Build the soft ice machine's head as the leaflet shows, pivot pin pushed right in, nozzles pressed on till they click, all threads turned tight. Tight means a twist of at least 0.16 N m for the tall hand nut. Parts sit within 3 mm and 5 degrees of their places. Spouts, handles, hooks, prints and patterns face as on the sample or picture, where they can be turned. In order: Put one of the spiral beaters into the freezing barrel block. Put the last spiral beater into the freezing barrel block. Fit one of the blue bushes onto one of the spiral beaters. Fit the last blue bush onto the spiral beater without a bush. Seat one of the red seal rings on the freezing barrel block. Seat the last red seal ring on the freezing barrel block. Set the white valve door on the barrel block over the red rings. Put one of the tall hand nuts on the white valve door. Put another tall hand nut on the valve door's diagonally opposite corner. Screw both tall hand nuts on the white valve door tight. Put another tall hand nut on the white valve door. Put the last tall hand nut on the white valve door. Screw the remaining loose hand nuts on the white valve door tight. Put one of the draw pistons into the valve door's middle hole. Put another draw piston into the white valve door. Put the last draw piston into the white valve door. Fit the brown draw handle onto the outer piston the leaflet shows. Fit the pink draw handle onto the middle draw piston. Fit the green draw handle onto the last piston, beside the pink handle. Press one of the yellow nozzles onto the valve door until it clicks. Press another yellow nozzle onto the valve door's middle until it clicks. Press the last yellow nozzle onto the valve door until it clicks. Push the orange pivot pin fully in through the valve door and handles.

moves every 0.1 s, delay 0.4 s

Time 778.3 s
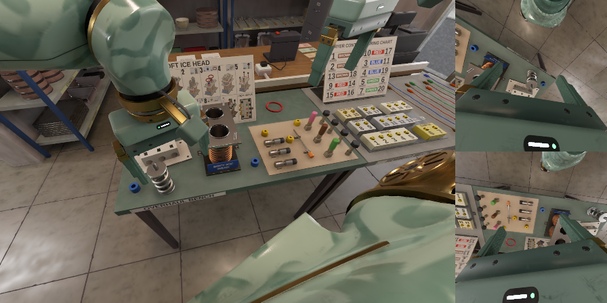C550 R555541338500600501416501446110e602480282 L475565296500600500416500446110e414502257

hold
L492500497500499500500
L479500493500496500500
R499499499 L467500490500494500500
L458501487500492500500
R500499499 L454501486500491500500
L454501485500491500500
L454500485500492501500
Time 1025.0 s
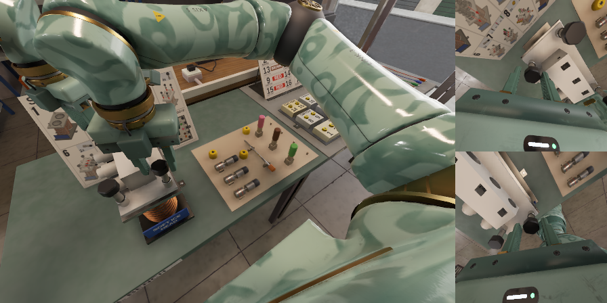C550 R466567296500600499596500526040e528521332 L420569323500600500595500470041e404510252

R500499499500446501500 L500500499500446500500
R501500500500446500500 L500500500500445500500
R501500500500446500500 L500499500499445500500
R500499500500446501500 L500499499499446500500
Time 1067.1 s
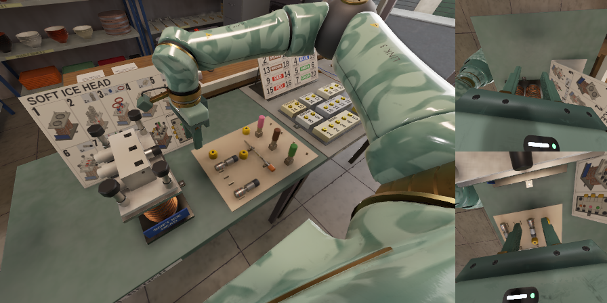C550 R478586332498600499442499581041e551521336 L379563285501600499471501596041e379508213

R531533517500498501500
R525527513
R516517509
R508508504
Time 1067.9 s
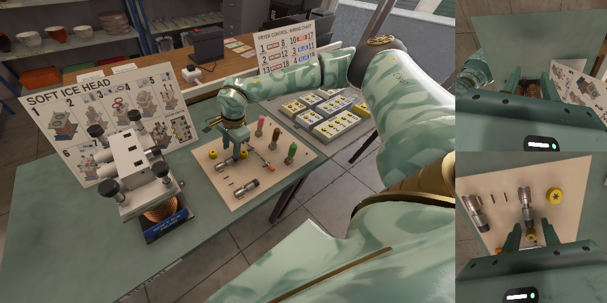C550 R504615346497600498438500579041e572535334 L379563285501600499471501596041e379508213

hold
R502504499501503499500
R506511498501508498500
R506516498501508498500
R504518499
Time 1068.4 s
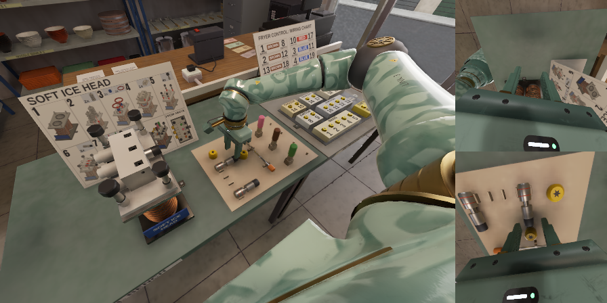C550 R504615346497600499438499578041e572535334 L379563285501600499471501596041e379508213

R501517499500501500500
R500512499
R500507500
hold
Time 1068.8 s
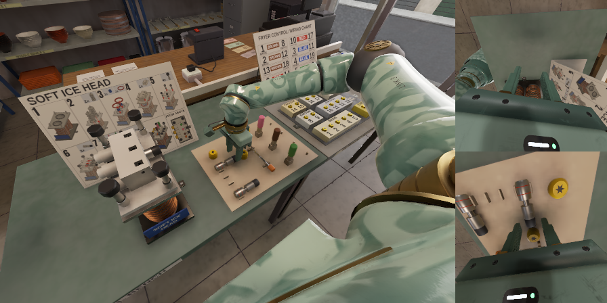C550 R506619346500600500444500583041e572537334 L379563285501600499471501596041e379508213

hold
R500499500500500500460
hold
hold
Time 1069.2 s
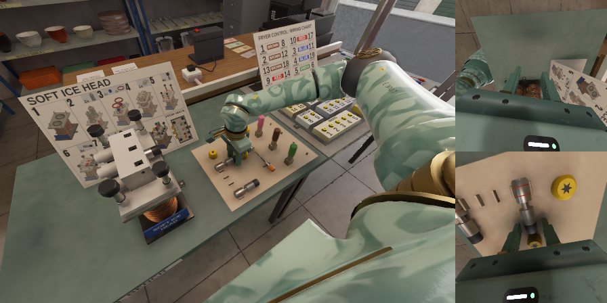C550 R506625346500600500445500584041e571540334 L379563285501600499471501596041e379508213

hold
hold
hold
R501488499
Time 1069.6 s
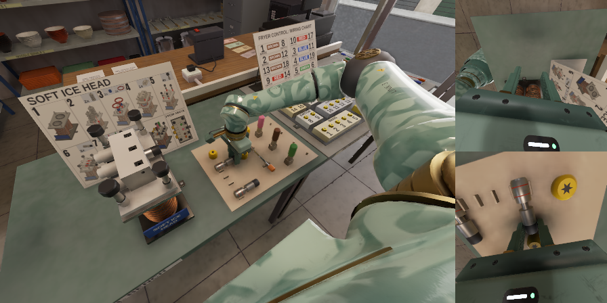C550 R506625346500600500445500584024e571540334 L379563285501600499471501596041e379508213

R498475499
R486467497
R472462495
R466460493
R465460493
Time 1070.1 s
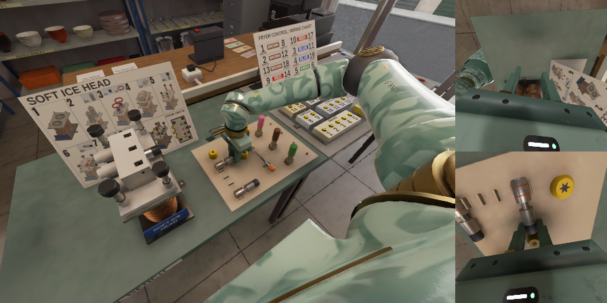C550 R506622346500600500445500584024e571539334 L379563285501600499471501596041e379508213

R466461493501501500500
R466460493
R466461494500500500500
R465462494
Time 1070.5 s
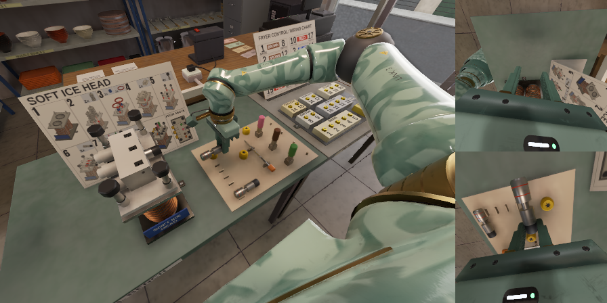C550 R494605344500600500445500584024e565532336 L379563285501600499471501596041e379508213

R463466493
R461473492
R468490494
R478504496
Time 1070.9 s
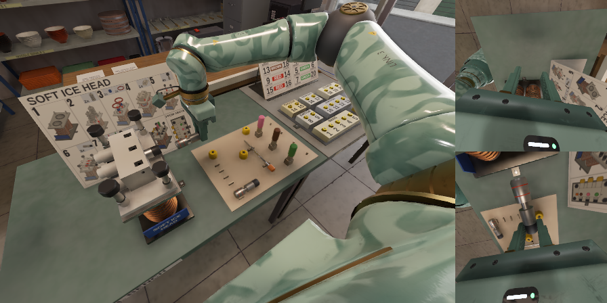C550 R476586341500600500446500584024e548521336 L379563285501600499471501596041e379508213

R489506498
hold
hold
hold
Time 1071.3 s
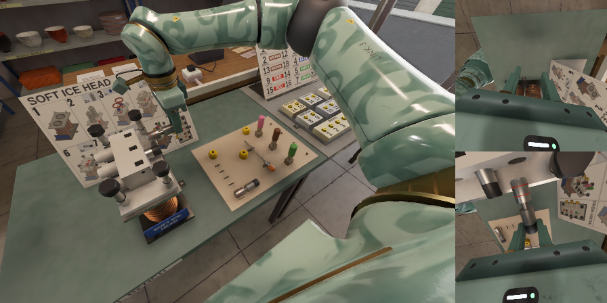C550 R462580338500600500446500584024e534518333 L379563285501600499471501596041e379508213

R500500499
R499501498500501500500
R498501496
R496500496
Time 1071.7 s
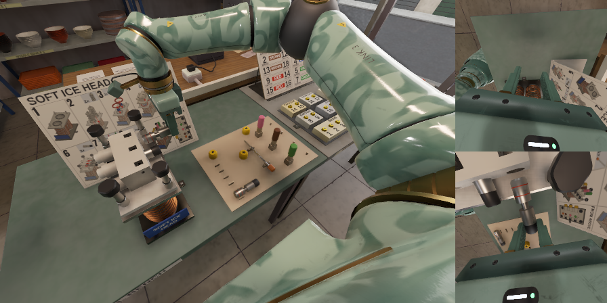C550 R461581338500600500446500584024e533519333 L379563285501600499471501596041e379508213

R495499496499500501500
R496499496
R496500496
R496499497
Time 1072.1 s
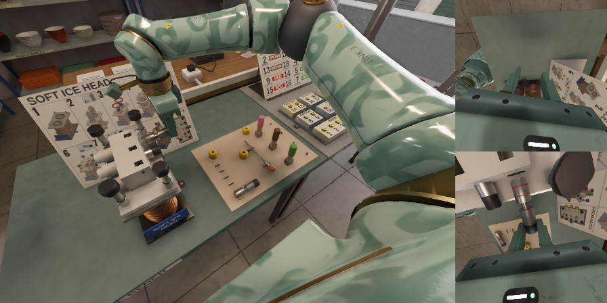C550 R460581337500600500447500585024e532519333 L379563285501600499471501596041e379508213

R495499496
R494499495
R493499495
R493500495
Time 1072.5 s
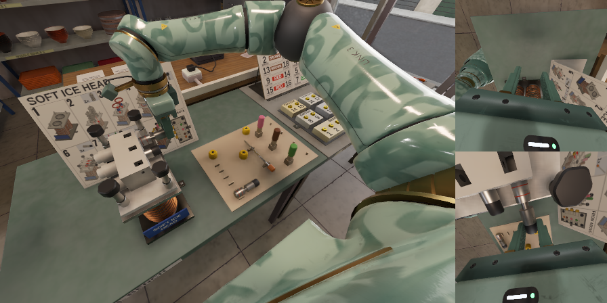C550 R458582336499600499447500585024e531519333 L379563285501600499471501596041e379508213

R493500494
R494499495
R494499495
R493499494
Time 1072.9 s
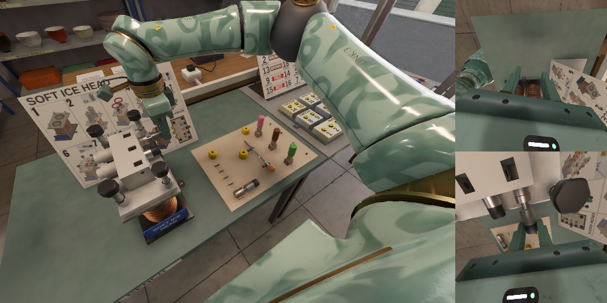C550 R457581335500600499447500585024e529519332 L379563285501600499471501596041e378508213

R493500494
R493500495
R493499495
R493499495
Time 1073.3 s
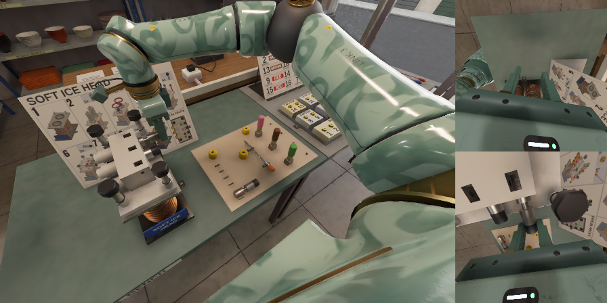C550 R454581333500600499447500585024e526519331 L379563285501600499471501596041e378508213

R493500495
R494500495
R494499495
R493499494
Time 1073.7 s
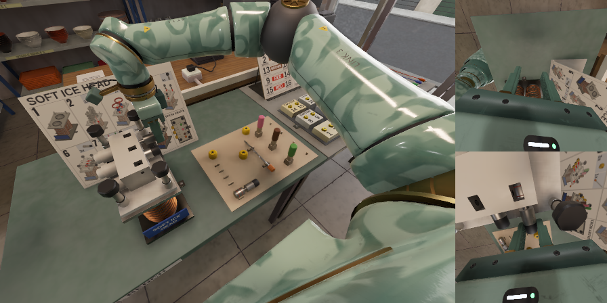C550 R452581332500600499447500585024e524520331 L379563285501600499471501596041e378508213

R493500494
R493500494
R493499495
R493499495
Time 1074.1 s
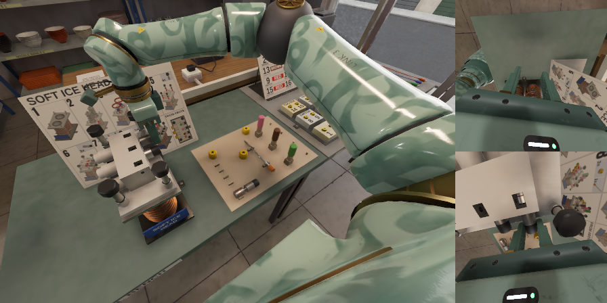C550 R450581331500600499447500585024e522520330 L379563285501600499471501596041e378508213

R494500495
R494500495
R492500493
R490500492
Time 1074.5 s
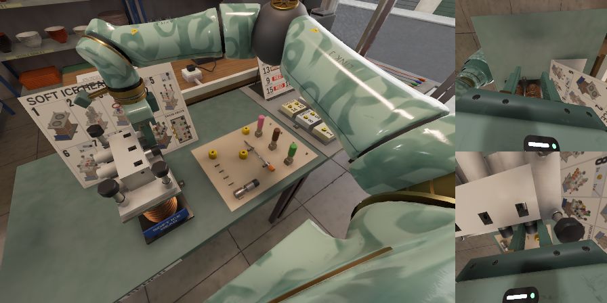C550 R448581329500600499447500585024e520520329 L379563285501600499471501596041e378508213

R488500491
R487500490
R486500489
R496499498500500500500 B500500500
